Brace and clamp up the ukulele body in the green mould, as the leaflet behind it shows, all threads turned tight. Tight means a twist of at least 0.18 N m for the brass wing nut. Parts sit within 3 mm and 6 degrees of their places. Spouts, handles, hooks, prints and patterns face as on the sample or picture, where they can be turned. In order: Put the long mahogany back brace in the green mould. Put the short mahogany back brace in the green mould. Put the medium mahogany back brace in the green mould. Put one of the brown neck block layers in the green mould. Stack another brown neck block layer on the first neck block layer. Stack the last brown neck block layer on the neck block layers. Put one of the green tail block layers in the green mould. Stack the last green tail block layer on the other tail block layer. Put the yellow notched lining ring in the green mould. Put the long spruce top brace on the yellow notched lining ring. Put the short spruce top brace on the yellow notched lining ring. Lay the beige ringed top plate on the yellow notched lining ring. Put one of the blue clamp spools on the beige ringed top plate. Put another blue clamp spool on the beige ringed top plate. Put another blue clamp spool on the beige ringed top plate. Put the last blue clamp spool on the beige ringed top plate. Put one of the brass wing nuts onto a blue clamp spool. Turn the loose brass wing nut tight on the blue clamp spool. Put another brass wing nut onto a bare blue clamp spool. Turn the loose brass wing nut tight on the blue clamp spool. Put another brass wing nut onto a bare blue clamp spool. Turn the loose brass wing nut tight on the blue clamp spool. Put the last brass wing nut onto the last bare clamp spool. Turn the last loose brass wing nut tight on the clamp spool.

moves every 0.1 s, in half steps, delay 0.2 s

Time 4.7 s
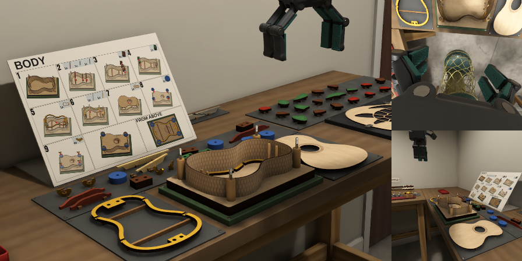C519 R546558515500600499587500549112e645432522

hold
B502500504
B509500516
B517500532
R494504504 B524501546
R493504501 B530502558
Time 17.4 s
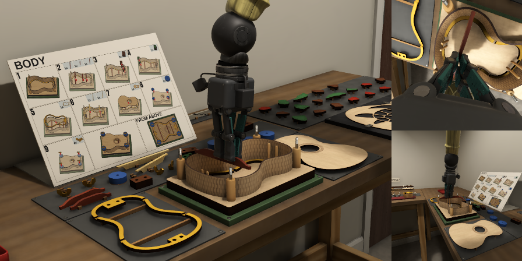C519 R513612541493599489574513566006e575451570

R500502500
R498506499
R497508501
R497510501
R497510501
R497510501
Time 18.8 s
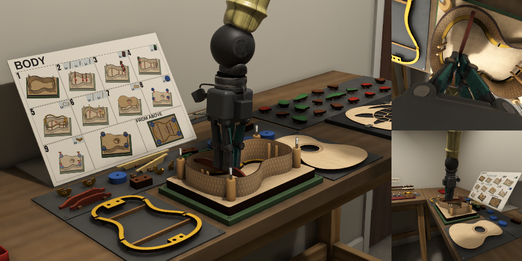C519 R512618541492599489574513566006e570455570

R500512500499502502500
R500512500501502503500
R500510500502500501500
R499510497
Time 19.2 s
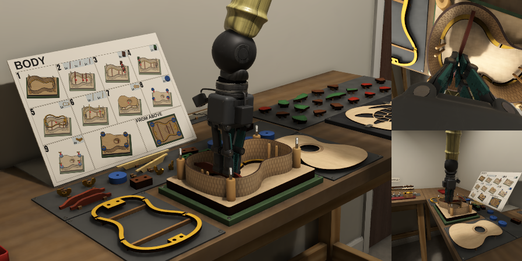C519 R512621541491599490574514566006e567455568

R500512500
R500512500502500501500
R501510498
R499510497
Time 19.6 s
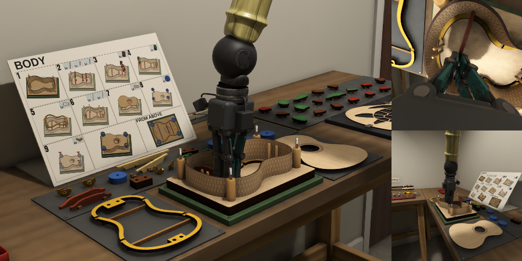C519 R512623541491599490574513566006e565456566

R500510500
R501510503
R502508501
hold
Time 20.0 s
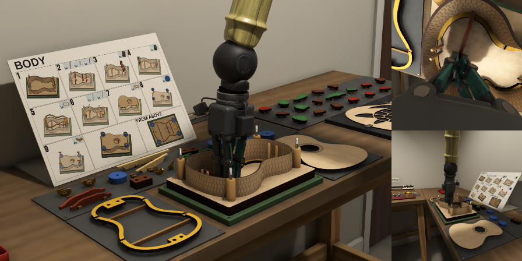C519 R512625541491599491574513566006e562457563

hold
hold
hold
hold
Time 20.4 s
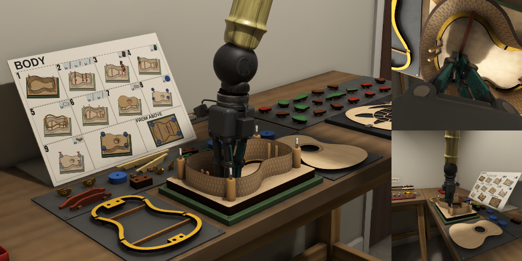C519 R512626541491599491574513566006e561457563

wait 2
R500500500498500499500
R500502500
R499504502
hold
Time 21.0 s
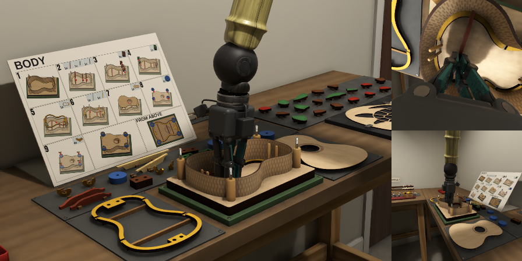C519 R512626541491599491574513566006e561458564

R500502500
R502502501
hold
R502504501504500497500
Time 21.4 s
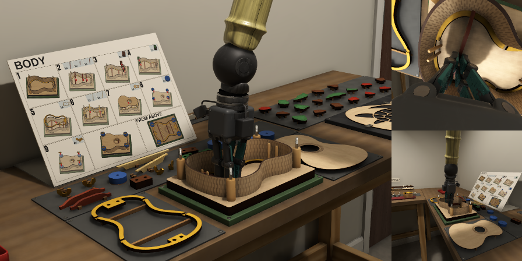C519 R512627541491599490574513566006e561458565

R500504500508498493500
R499504497511500490500
R497504496510500489500
R496504498509500491500
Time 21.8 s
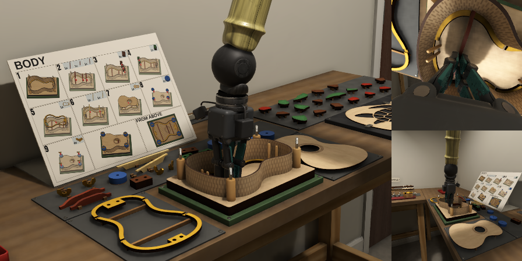C519 R513627541493599492574510566006e560458563

R498504499508500493500
R498502499504500495500
hold
hold
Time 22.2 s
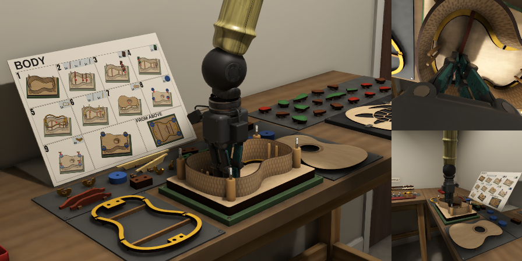C519 R512628541501600499574500567006e555458555

R500500500
R498500499502500501510
R498500499502500501507
hold
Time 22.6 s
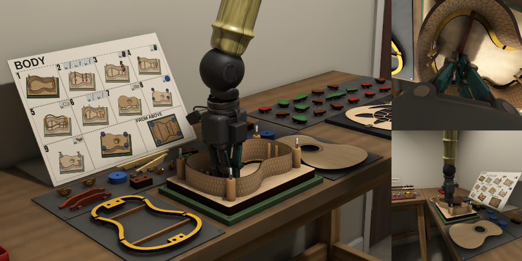C519 R512628541502600499574500567006e555459555

hold
R503498499
R501486498
R498468499500498500500e526484519
